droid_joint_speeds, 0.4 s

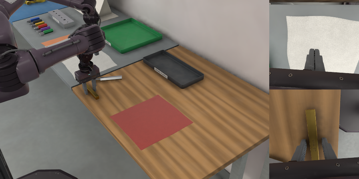R joints 93 -5 -115 83 -65 6 84, 419 79 12, 0 0 -100, -100 -8 0, 36. L joints 105 41 -125 79 -67 16 37, 559 307 73, 0 0 -100, -100 0 0, 0. Torso joints 705. Base. Camera 49 -1137 909, 37 72 -59, 87 -48 -5

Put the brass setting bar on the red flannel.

[0.00, 0.00, 0.00, 0.00, 0.00, 0.00, 0.00, 1.00, 0.00, 0.00, 0.00, 0.00, 0.00, 0.00, 0.00, 0.64, 0.000, 0.000, 0.000, 0.000]
